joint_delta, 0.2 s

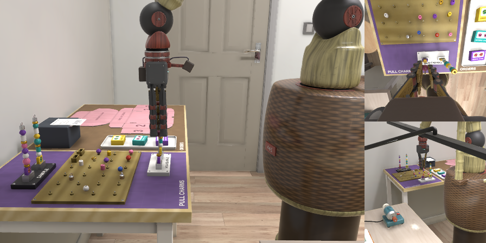R joints 0 14 39 96 0 31 12, 536 -3 118, -1 0 -100, -22 -98 0, 16. Torso joints 269. Base. Camera 661 808 368, -22 -94 -27, -97 22 1

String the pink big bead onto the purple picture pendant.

R500527516489500463500495 B500500500
